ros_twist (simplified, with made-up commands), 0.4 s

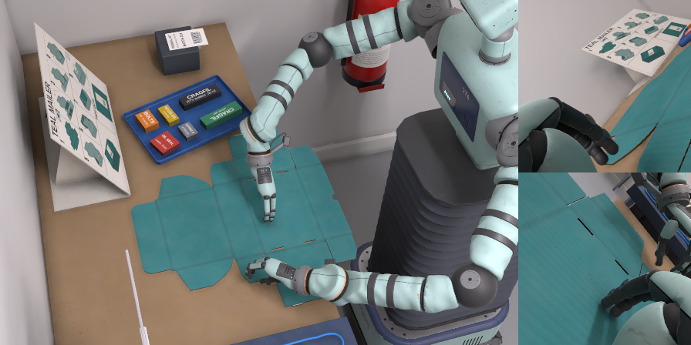R 562 -19 816, 5 0 -100, 8 100 0, 72, tips 13 -3 104, 18 81 105, 3 82 105. L 641 191 834, 46 -34 -82, -66 49 -57, 20, tips 13 -23 105, 18 -56 105, 3 -56 105. Base. Camera 921 1069 2307, -19 -61 -77, -96 28 2

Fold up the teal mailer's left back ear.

right_twist: {linear: {x: -0.002, y: 0.001, z: -0.024}, angular: {x: -0.01, y: 0.02, z: 0.01}}
right_gripper: {position: 0.072}
right_thumb: {thumb_x: 0.000, thumb_y: 0.000, thumb_z: 0.000}
right_index: {index_x: 0.000, index_y: 0.000, index_z: 0.000}
right_middle: {middle_x: 0.000, middle_y: 0.000, middle_z: 0.000}
left_twist: {linear: {x: -0.002, y: 0.000, z: 0.001}, angular: {x: 0.00, y: 0.00, z: 0.00}}
left_gripper: {position: 0.020}
left_thumb: {thumb_x: 0.000, thumb_y: 0.000, thumb_z: 0.000}
left_index: {index_x: 0.000, index_y: 0.000, index_z: 0.000}
left_middle: {middle_x: 0.000, middle_y: 0.000, middle_z: 0.000}
cmd_vel: {linear: {x: 0.000, y: 0.000}, angular: {z: 0.000}}
